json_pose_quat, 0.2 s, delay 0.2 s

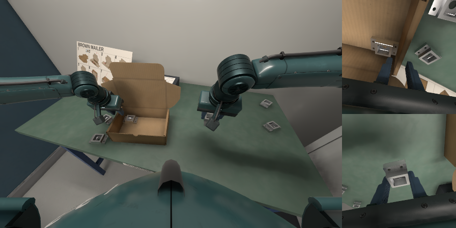R 395 -144 139, 33 -7 -94, 23 97 1, 39. L 482 247 75, 38 -1 -92, 6 100 1, 30. Base. Head 0 46. Camera 110 0 446, 70 0 -72, 0 -100 0
{"right": {"position": [0.395, -0.144, 0.139], "rotation": [0.171, 0.116, 0.978, -0.017], "gripper": 0.039}, "left": {"position": [0.482, 0.247, 0.075], "rotation": [0.196, 0.029, 0.980, -0.001], "gripper": 0.030}, "base": [0.000, 0.000, 0.000], "head": [0.001, 0.798]}

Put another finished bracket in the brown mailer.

{"right": {"position": [0.395, -0.143, 0.139], "gripper": 0.030}, "left": {"position": [0.485, 0.246, 0.061], "rotation": [0.196, 0.029, 0.980, -0.002]}}
